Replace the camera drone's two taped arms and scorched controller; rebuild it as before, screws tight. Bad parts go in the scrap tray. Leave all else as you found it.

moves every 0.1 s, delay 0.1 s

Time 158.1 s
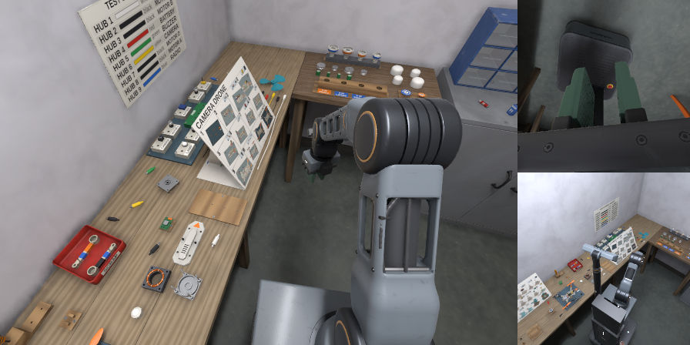C552 R548660371500600501594500533025e547556305 E508552

B547499495
B551499496
B555499496
B559499496
B563499497
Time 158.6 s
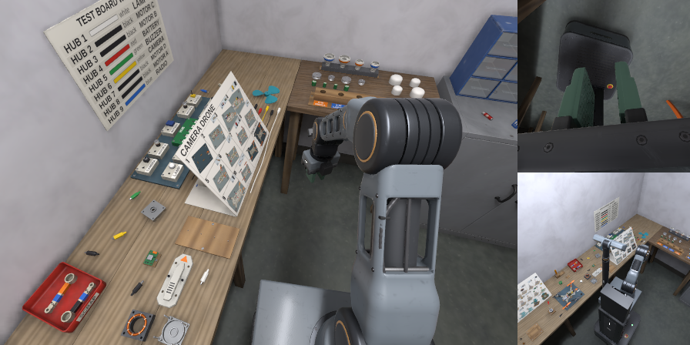C552 R548660371500600501594500533025e547556304 E508552

B566499497
B568499497
B570499497
B572499497
B573499497
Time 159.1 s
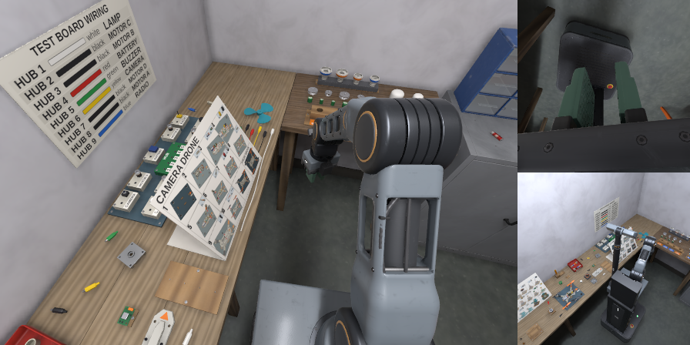C552 R548660371500600501594500533025e547556303 E508552

B574500497
B575500497
B575500496
B575499495
B574499496
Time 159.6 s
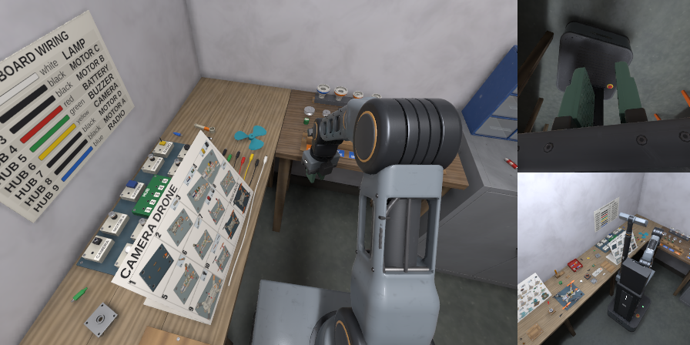C552 R548661371500600501594500533025e547556303 E508552

B573500497
B571500498
B569500497
B567500496
B564500496
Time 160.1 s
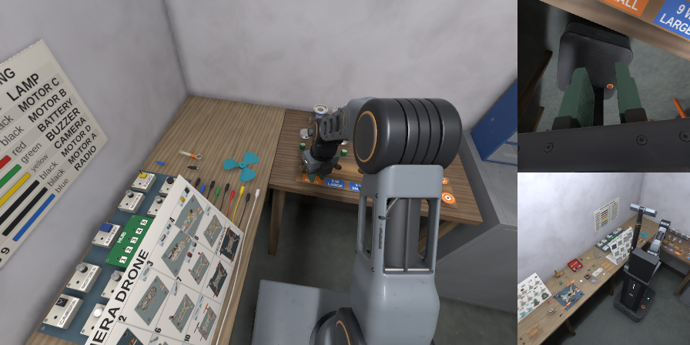C552 R548660371500600501594500533025e547556304 E508552

B560500495
B557500496
B553500497
B550500497
B545500497
